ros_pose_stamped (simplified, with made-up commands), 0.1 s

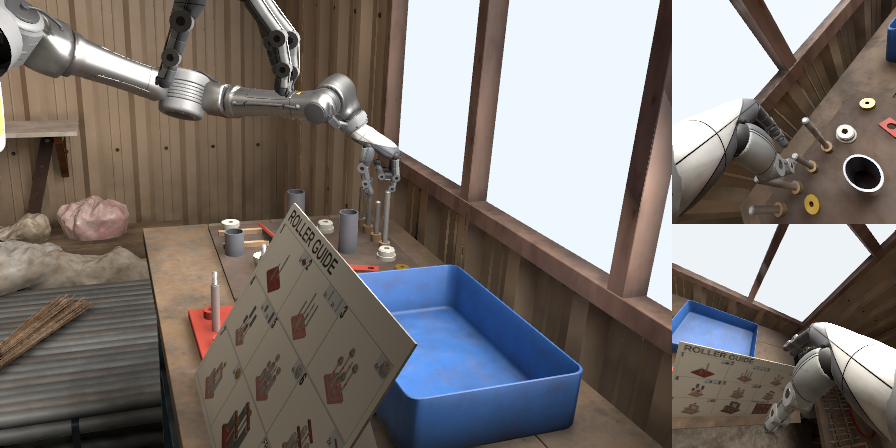R 596 -372 470, 0 0 -100, 100 -7 0, 104, tips 9 -10 133, 25 112 135, 7 113 135, -11 113 131. L 808 394 129, 0 0 -100, -100 6 0, 11, tips 15 -31 134, 17 -70 135, 7 -47 81, -11 -43 71. Base. Camera 715 -1088 569, 0 94 -33, 100 1 4
right_pose: {position: {x: 0.5956, y: -0.3720, z: 0.4702}, orientation: {x: -0.730, y: -0.684, z: 0.000, w: 0.002}}
right_gripper: {position: 0.1037}
right_thumb: {thumb_x: 0.0088, thumb_y: -0.0100, thumb_z: 0.1331}
right_index: {index_x: 0.0249, index_y: 0.1122, index_z: 0.1349}
right_middle: {middle_x: 0.0065, middle_y: 0.1127, middle_z: 0.1353}
right_ring: {ring_x: -0.0114, ring_y: 0.1131, ring_z: 0.1313}
left_pose: {position: {x: 0.8079, y: 0.3943, z: 0.1285}, orientation: {x: 0.687, y: -0.726, z: -0.002, w: 0.001}}
left_gripper: {position: 0.0111}
left_thumb: {thumb_x: 0.0153, thumb_y: -0.0310, thumb_z: 0.1345}
left_index: {index_x: 0.0166, index_y: -0.0696, index_z: 0.1351}
left_middle: {middle_x: 0.0068, middle_y: -0.0470, middle_z: 0.0805}
left_ring: {ring_x: -0.0109, ring_y: -0.0430, ring_z: 0.0711}
base: {forward: 0.0000, left: 0.0000, turn_left: 0.000}

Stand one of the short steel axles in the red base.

right_pose: {position: {x: 0.5959, y: -0.3719, z: 0.4700}, orientation: {x: -0.730, y: -0.684, z: 0.000, w: 0.002}}
left_pose: {position: {x: 0.8092, y: 0.3931, z: 0.1205}, orientation: {x: 0.687, y: -0.726, z: -0.002, w: 0.002}}
left_gripper: {position: 0.0112}
left_thumb: {thumb_x: 0.0149, thumb_y: -0.0311, thumb_z: 0.1345}
left_index: {index_x: 0.0164, index_y: -0.0701, index_z: 0.1352}
left_middle: {middle_x: 0.0068, middle_y: -0.0470, middle_z: 0.0804}
left_ring: {ring_x: -0.0101, ring_y: -0.0437, ring_z: 0.0707}
base: {forward: -0.0001, left: 0.0001, turn_left: 0.000}
